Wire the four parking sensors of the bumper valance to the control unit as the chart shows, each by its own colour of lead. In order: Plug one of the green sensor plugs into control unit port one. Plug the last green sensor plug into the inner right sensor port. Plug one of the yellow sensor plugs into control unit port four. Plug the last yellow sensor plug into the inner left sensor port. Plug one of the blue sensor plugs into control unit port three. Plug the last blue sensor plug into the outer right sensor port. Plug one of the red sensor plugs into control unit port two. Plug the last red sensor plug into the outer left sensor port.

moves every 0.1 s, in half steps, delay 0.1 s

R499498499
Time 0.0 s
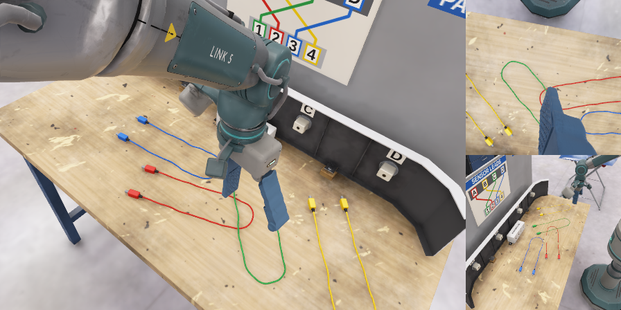C548 R510626340500600499429500570090e466513271

E490497
E467490
E441483
E428479
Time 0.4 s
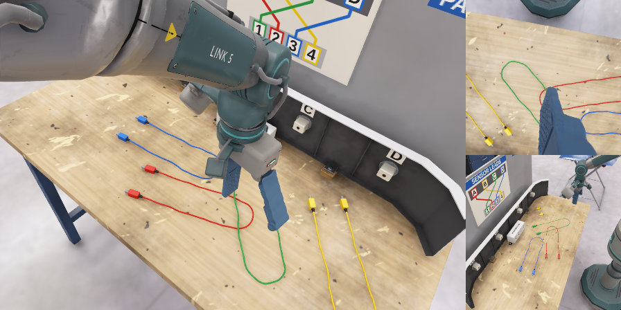C548 R510626340499600499429500570090e466513271

E439482
hold
hold
hold
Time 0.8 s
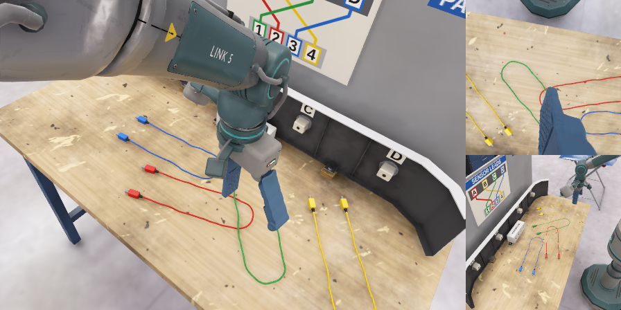C548 R510626340499600499429500570090e466513271

hold
hold
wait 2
B502502501
B507509503
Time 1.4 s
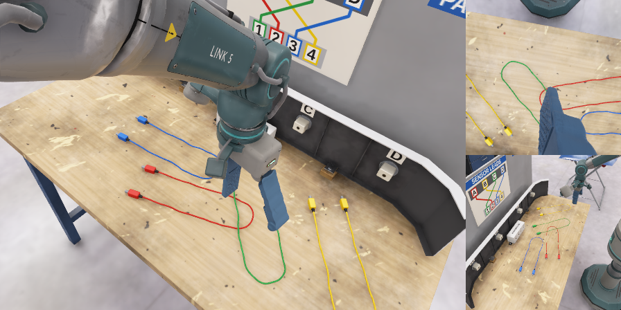C548 R510626340499600499429500570090e466513271

B514520507
B521530510
B526538513
R497498500 B531545516
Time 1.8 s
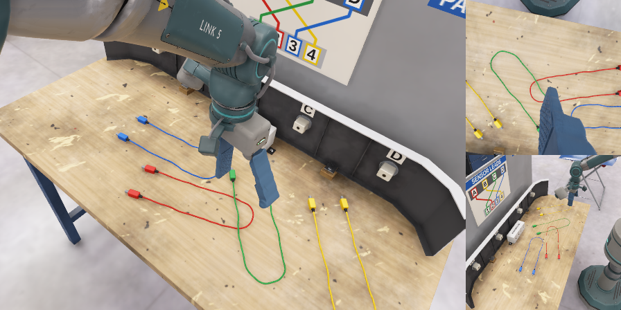C548 R506626353499600500427500568090e464513281

B535551518
B537554518
B537554518
B536552518
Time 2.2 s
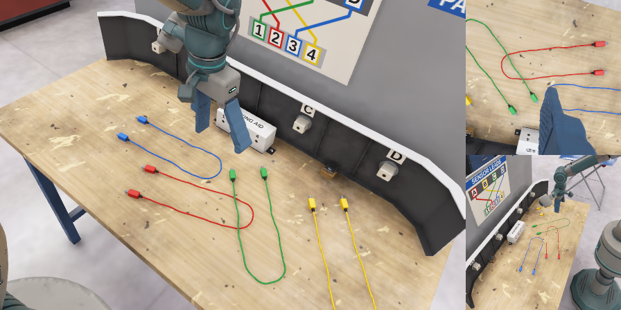C548 R494626382499600499424500565090e457513307

B533548517
B529542515
B524534512
B518525509
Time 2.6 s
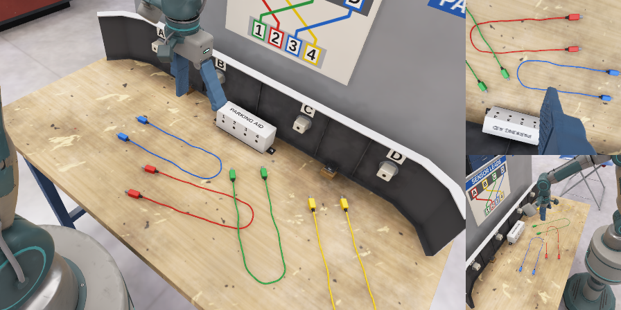C548 R482626408500600499421500561090e448513332

B511515505
hold
hold
hold
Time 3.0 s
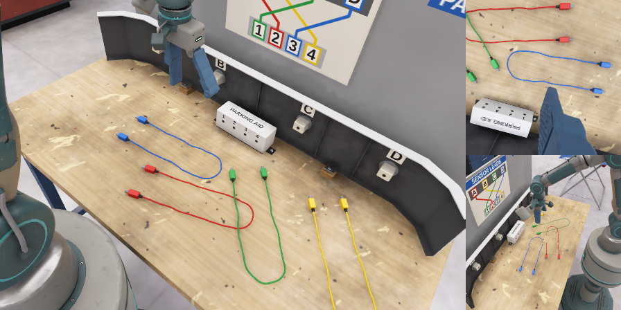C548 R479626415500600499420500560090e445513340

hold
hold
hold
hold
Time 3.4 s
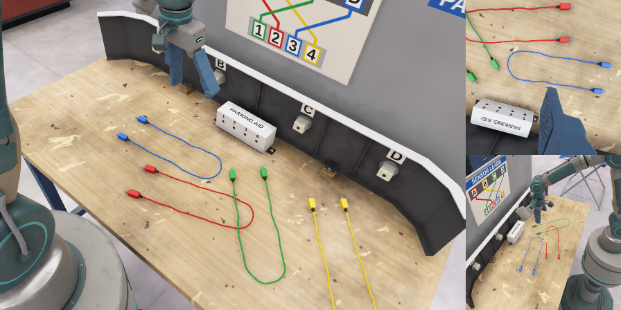C548 R479626415500600499420500560090e445513341

hold
E513508
E540524
E574544
E605561
E625572
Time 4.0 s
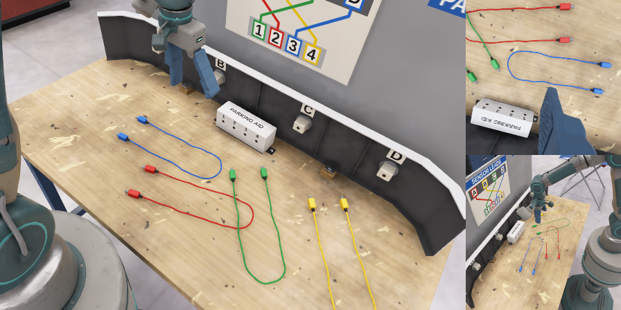C548 R479626415500600499420500560090e445513340

E629575
E615567
E587551
hold
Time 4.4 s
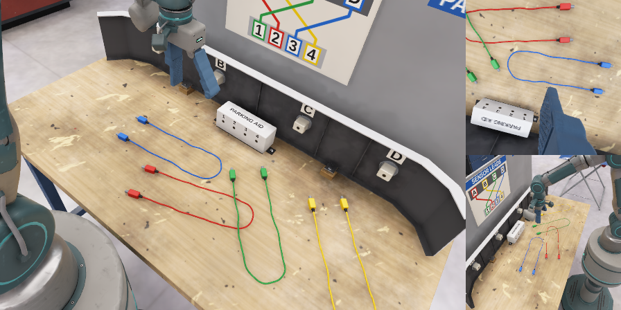C548 R479626415500600499420500560090e445513340

hold
hold
hold
hold
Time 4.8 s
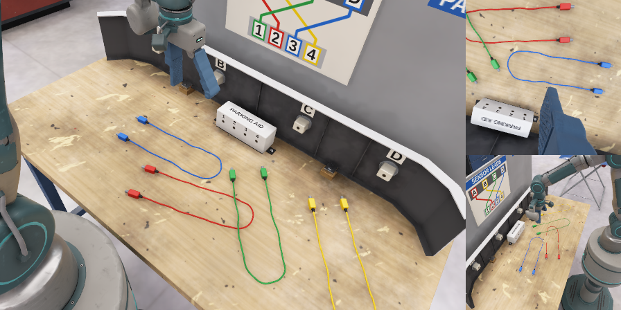C548 R479626415500600499420500560090e445513340

hold
hold
R508512494500496500460
R522530489500490500460
R540554483500480500460
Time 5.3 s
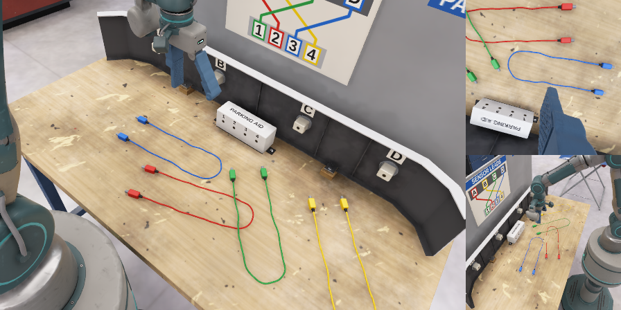C548 R481629414499600499418500557086e446514342

R554574477500472500460
R563588472502468499469
R565592468502466499500
R563592470501464497500
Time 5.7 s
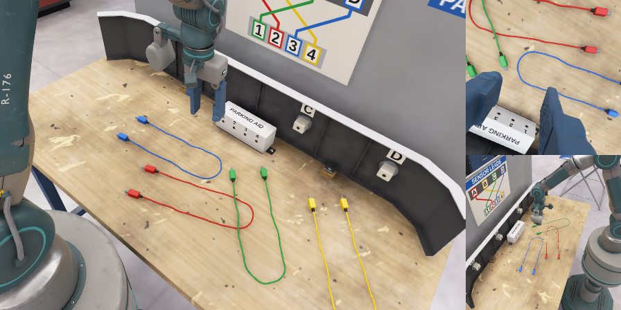C548 R492645410499600499408499540036e453517347

R562596471501464497500
R557600475501466497500
R552602477501466498500
R543602480500466498500
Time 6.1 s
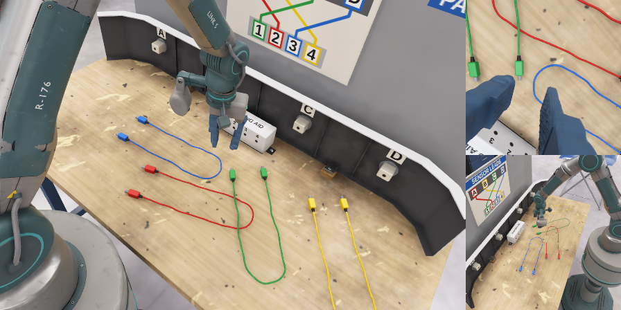C548 R506669404499600500401499512033e470529357

R534600484500468498500
R523582489502474498500
R514558492502484498500
R506530494500492498500
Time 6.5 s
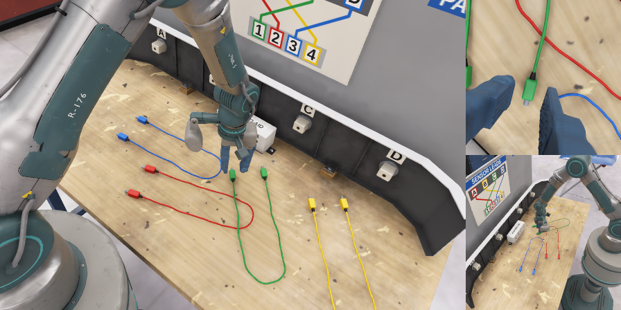C548 R512686401499600500400499494033e479539363

R502514498
hold
hold
hold
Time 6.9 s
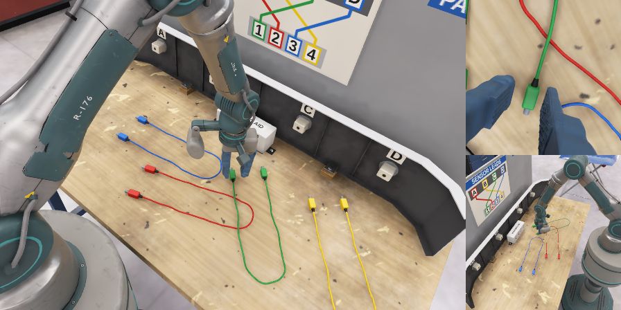C548 R513689401500600500400500492033e481542365

hold
hold
R498496498
hold
R496496498
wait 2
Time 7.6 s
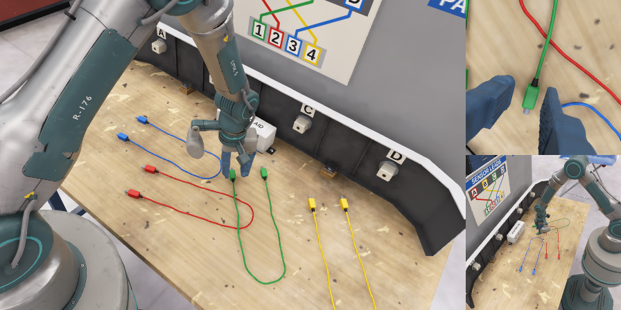C548 R512689401500600500400500492033e481542365

hold
R502504498
R502510498
R502518498
R500522498502500500500
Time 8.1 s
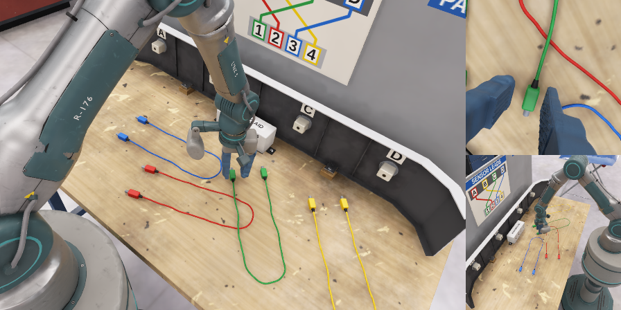C548 R513691401500600500400500492033e482543365

R500518498
R500510500
R502504500500500498500
R504504500
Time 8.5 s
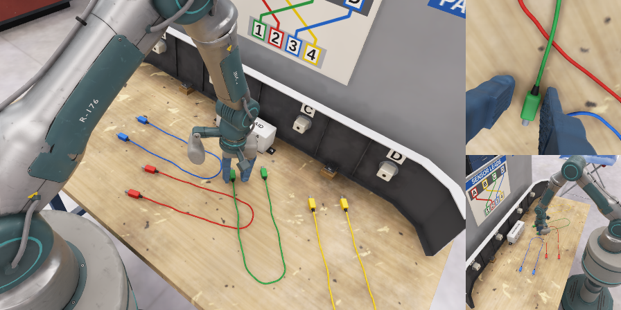C548 R513695401499600500400499492033e483546366

hold
R502502498
hold
R498500498500500500467
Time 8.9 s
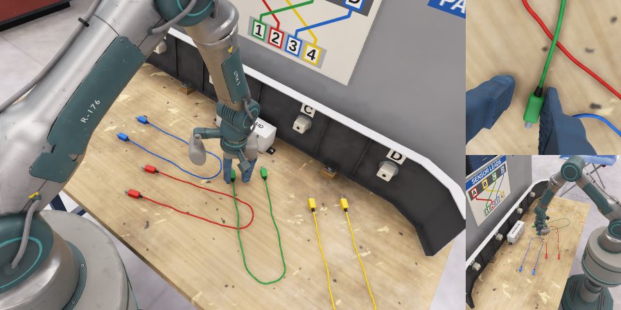C548 R514696401500600500400500492033e484547367

hold
hold
hold
hold
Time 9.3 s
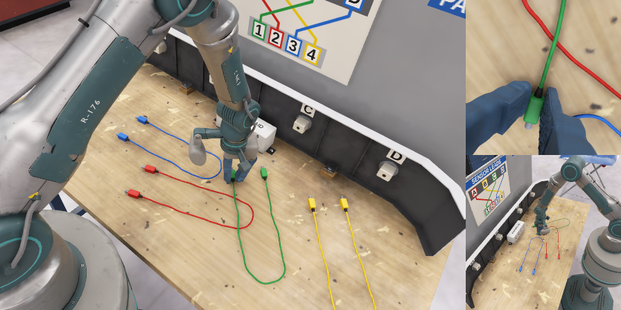C548 R514696401500600500400500492015e484547367

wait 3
R498490500
R494478504500502500500
R480454523500516500500
R465438544500534500500
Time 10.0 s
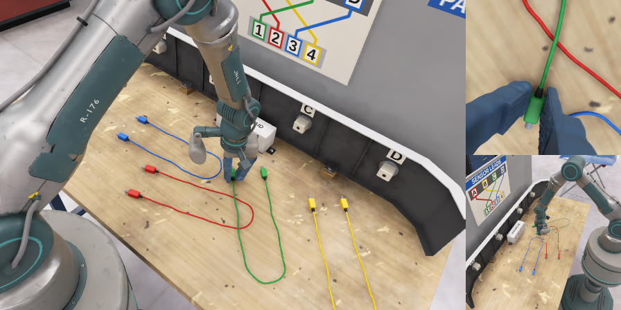C548 R514694401500600500400500492014e483545366

R448446568500550500500
R436468585500560502500
R434486597500564502500
R440498599502562501500
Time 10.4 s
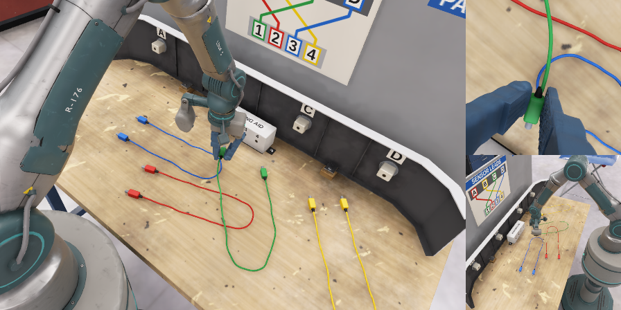C548 R504684415500600500404501526014e473541370

R466514596503550501500
R493524586503534501500
R510522563503516501500
R516510538
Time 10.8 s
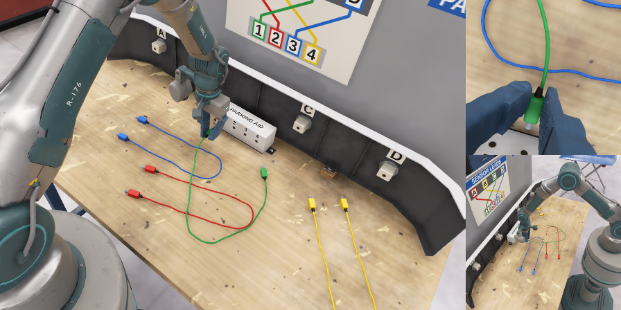C548 R496686435500600499420501559014e468549380

R512500516
R506498505
hold
R503498500
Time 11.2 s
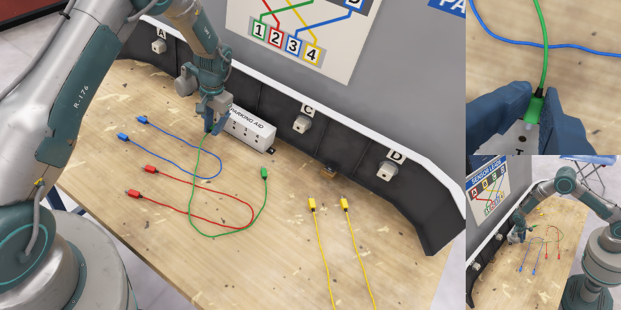C548 R498688441500600500421500561014e469553383

hold
hold
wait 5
R502496499
R506496501
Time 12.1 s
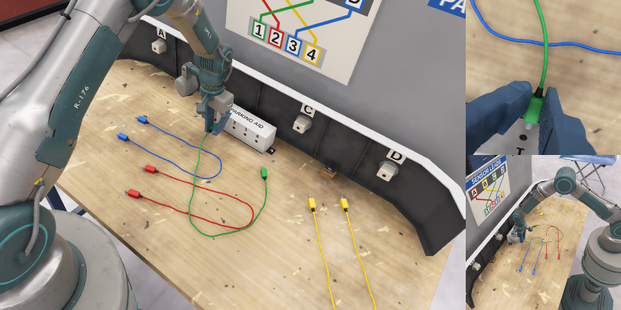C548 R499688441500600500421500561014e469553383

R508496504
R509496505
R506496505
R506496505
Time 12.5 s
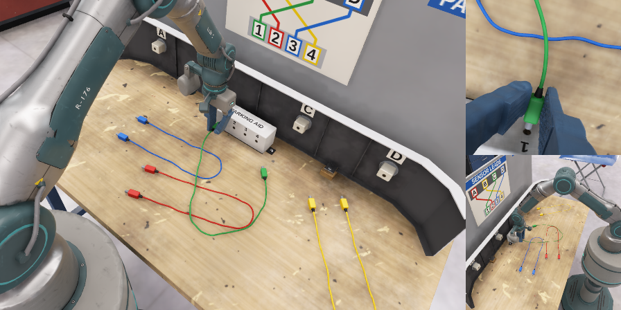C548 R500688442500600500421500561014e470554383

R508498507
R508498507
R508498507500502500500
R509498508
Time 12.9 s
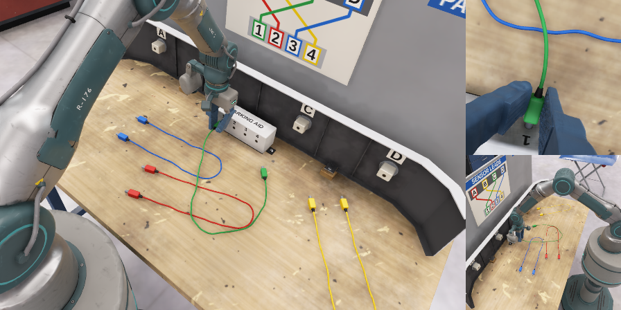C548 R501688444500600500421500561014e470555384

R510498510
R511498511
R515498513
R517498515
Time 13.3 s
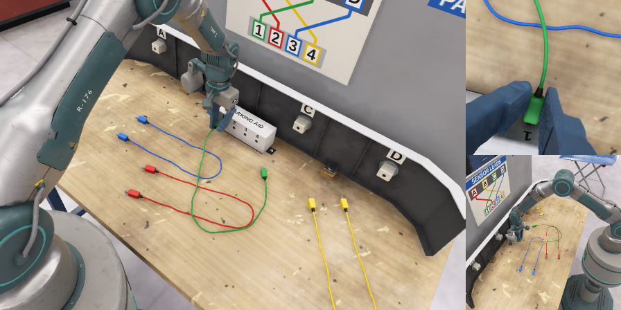C548 R502688445500600499421500561014e471557385

R515498513
R502498499502500499500
hold
hold
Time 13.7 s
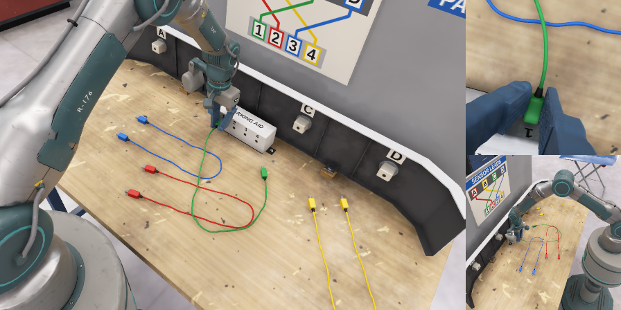C548 R503688446500600500421500561014e471558385

hold
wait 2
R502498496502500499500
R499498493
hold
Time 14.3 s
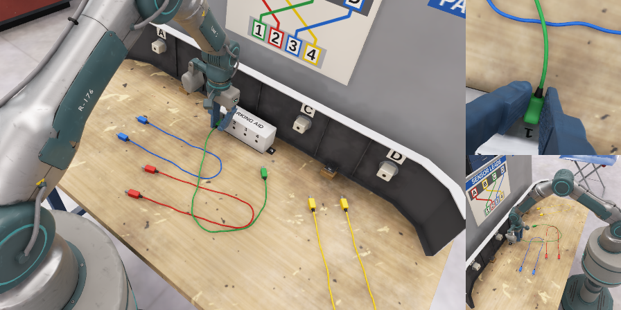C548 R503688446500600500421500561014e471557384

hold
R500496497500500500500
hold
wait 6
R500498497500500500510
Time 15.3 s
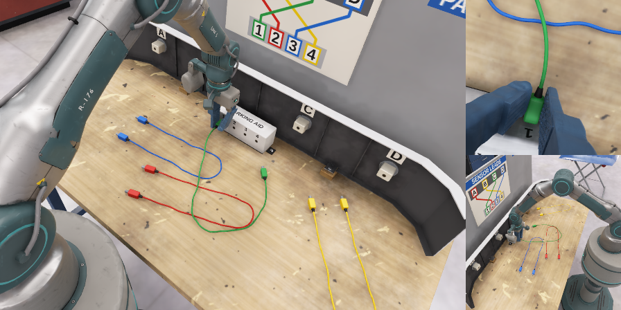C548 R503688446500600500421500561014e471556384

R500498497500500500507
hold
hold
hold
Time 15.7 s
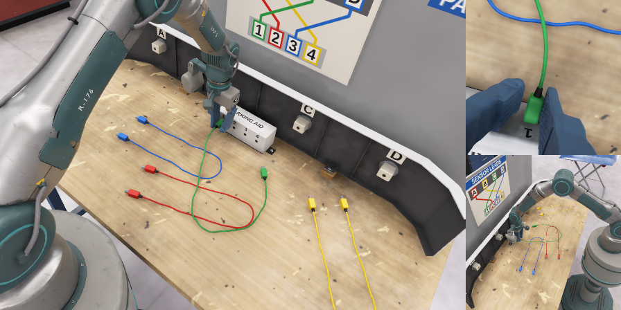C548 R503688446500600500421500561022e471556384

R496494495
R492488493500500500511
R490464480
R488436464500498500500
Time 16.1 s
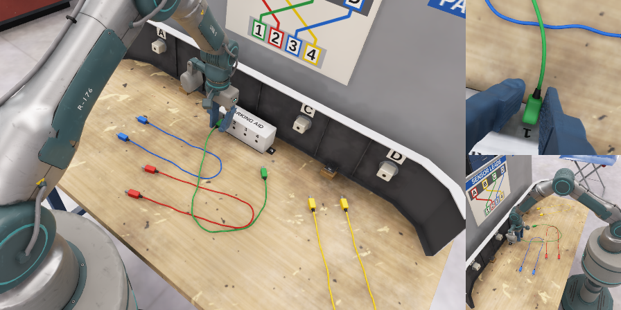C548 R502686445500600500421500561023e470555384

R504422439500484500500
R527426417500466500500
R553448405498458501500
R570470403498454501500
